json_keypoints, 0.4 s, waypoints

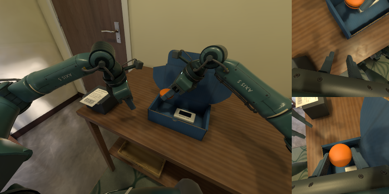R 509 58 125, 9 56 -83, 98 -18 -1, 57. L 424 186 110, 25 -20 -95, -81 -58 -10, 34. Base. Head 18 39. Camera 111 26 419, 74 23 -63, 30 -95 0
{"right": {"points": [497.8, -8.5, 224.2, 471.4, 65.1, 125.5, 546.9, 51.5, 124.9]}, "left": {"points": [394.1, 209.5, 223.4, 402.2, 170.0, 107.1, 446.4, 201.5, 112.3]}, "base": [0.0, 0.0, 0.000], "head": [0.306, 0.680]}

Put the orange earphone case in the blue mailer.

{"right": {"points": [500.8, -8.7, 176.4, 477.5, 64.5, 77.7, 547.2, 51.8, 77.3]}, "left": {"points": [394.0, 209.6, 223.1, 402.2, 170.0, 106.9, 446.4, 201.6, 112.0]}}
